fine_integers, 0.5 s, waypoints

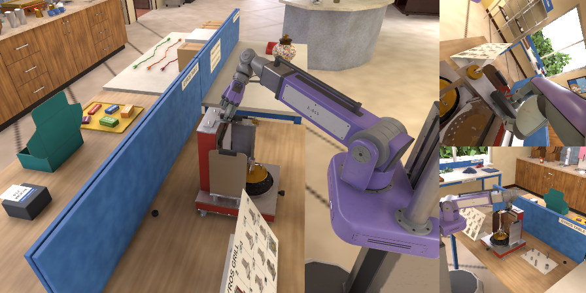R 539 -210 415, 35 2 -94, 0 100 3, 24, tips 14 28 122, 24 66 123, 6 67 123, -8 29 68, -18 32 60. Base. Camera 334 810 1021, 19 -79 -59, -97 -23 -1
53855,-20966,41489,111,27861,354,2355,1445,2796,12160,2377,6634,12339,622,6669,12267,-832,2904,6850,-1784,3152,6040,0,0,0

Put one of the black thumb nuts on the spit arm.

55674,-20306,45428,1115,27912,245,3960,1511,2033,12212,2375,7496,12324,624,7529,12290,-831,3154,7807,-1806,3259,7019,-7,2,0
